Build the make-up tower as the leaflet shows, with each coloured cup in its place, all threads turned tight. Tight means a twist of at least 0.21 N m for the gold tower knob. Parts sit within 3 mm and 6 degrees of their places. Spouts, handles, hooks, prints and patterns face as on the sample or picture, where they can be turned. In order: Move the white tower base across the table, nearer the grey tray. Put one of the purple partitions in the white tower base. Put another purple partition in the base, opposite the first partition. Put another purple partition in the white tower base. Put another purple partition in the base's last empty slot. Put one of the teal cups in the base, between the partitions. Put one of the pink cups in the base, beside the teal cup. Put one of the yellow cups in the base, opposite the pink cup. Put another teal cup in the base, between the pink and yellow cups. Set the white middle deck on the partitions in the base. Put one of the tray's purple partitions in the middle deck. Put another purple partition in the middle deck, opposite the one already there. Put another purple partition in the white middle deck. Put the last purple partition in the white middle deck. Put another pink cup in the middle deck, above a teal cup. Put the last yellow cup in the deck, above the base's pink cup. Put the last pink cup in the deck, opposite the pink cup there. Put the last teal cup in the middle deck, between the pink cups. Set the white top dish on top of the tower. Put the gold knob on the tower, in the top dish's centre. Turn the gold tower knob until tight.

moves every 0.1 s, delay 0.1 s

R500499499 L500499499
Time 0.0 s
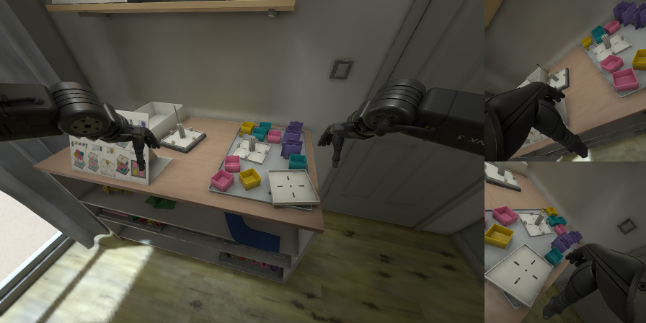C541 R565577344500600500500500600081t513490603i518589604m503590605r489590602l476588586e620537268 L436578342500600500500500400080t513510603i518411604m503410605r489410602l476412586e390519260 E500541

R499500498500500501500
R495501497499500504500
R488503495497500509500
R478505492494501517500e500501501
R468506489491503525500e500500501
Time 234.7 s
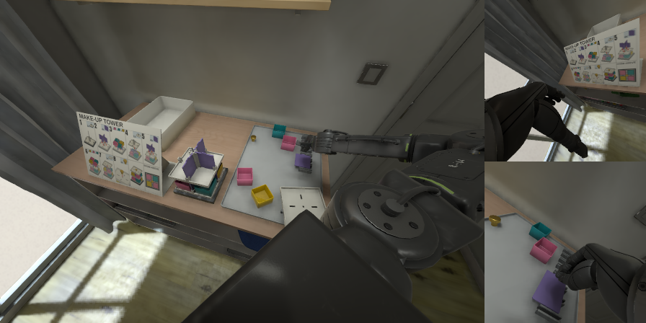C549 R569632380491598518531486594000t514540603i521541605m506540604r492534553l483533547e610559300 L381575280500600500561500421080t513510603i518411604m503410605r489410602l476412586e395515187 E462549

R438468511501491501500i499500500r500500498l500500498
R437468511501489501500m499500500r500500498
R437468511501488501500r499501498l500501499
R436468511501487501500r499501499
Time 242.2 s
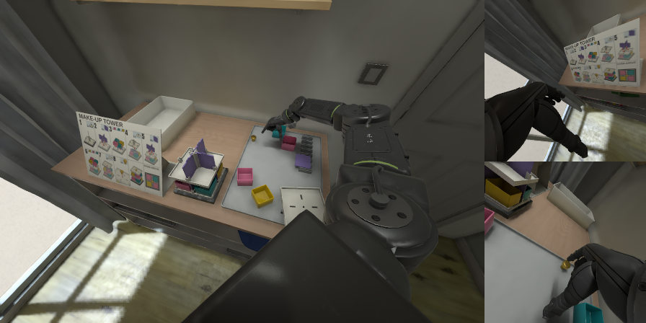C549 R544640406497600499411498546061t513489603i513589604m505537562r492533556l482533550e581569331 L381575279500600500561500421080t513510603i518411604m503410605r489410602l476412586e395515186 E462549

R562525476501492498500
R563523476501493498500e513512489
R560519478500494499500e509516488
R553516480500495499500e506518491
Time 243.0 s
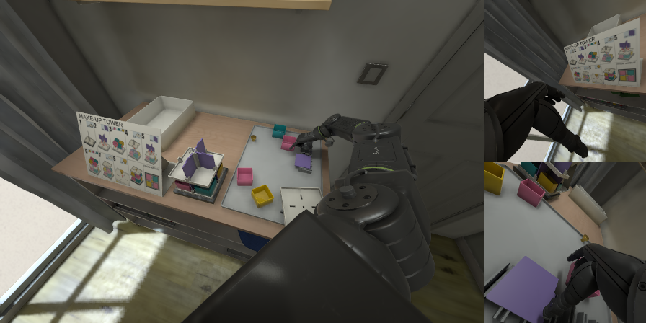C549 R579652394499600500406499535061t513489603i513589604m505537562r492533556l482533550e587577325 L381575279500600500561500421080t513510603i518411604m503410605r489410602l476412586e395515186 E462549

R512502494
hold
hold
hold
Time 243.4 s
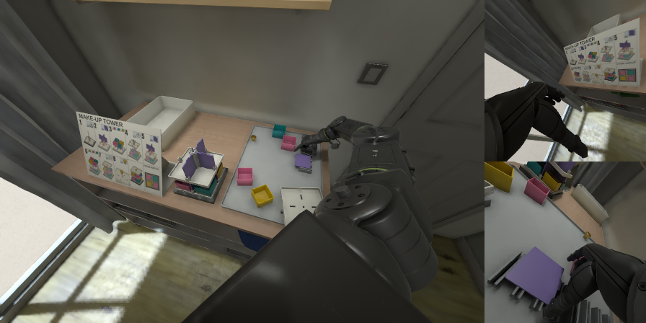C549 R582653393499600500406500534061t513489603i513589604m505537562r492533556l482533550e587578324 L381575279500600500561500421080t513510603i518411604m503410605r489410602l476412586e395515186 E462549

R500499499
hold
hold
hold
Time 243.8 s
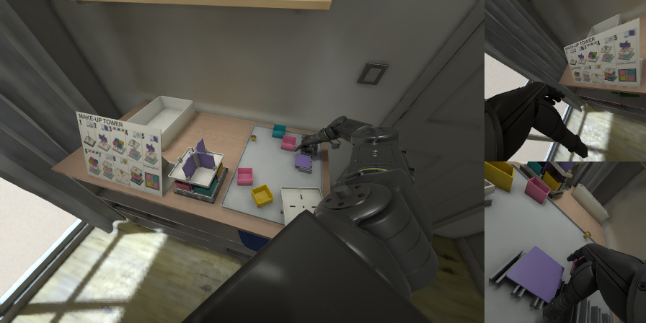C549 R583653393500600500406500534061t513489603i513589604m505537562r492533556l482533550e587578324 L381575279500600500561500421080t513510603i518411604m503410605r489410602l476412586e395515186 E462549

hold
hold
R499498498
R498498498
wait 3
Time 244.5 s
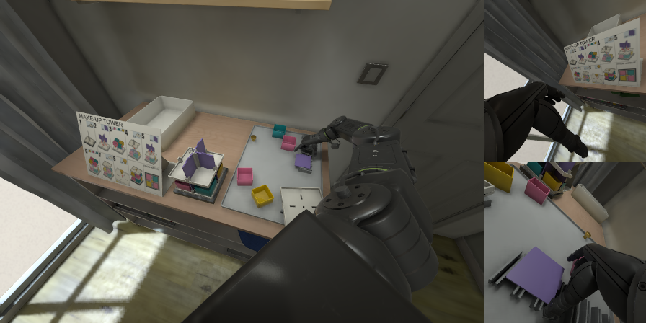C549 R582653393500600500406500534061t513489603i513589604m505537562r492533556l482533550e587577324 L381575279500600500561500421080t513510603i518411604m503410605r489410602l476412586e395515186 E462549

R499503497501498500500
R498506496501496500500
R498509495501495501500
R498510495500495501500
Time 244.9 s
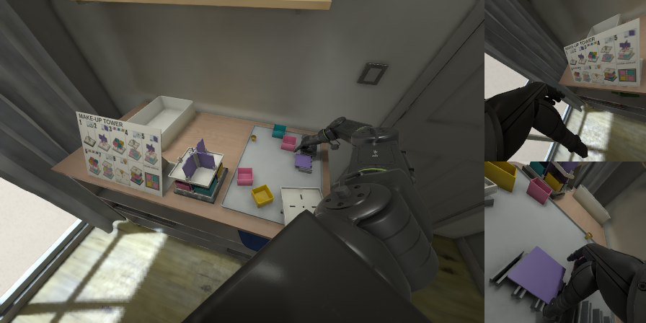C549 R582655392499600500405499531061t513489603i513589604m505537562r492533556l482533550e586579324 L381575279500600500561500421080t513510603i518411604m503410605r489410602l476412586e395515186 E462549

R498510496
R499510497500498500500
R500509498
R500508498
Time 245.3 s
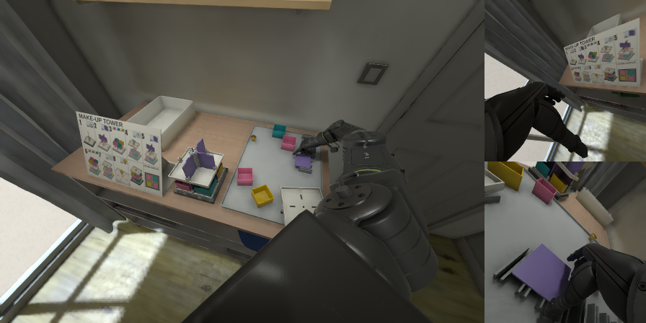C549 R582658392499600500404499528061t513489603i513589604m505537562r492533556l482533550e582583326 L381575279500600500561500421080t513510603i518411604m503410605r489410602l476412586e395515186 E462549

hold
hold
hold
Rt499503501
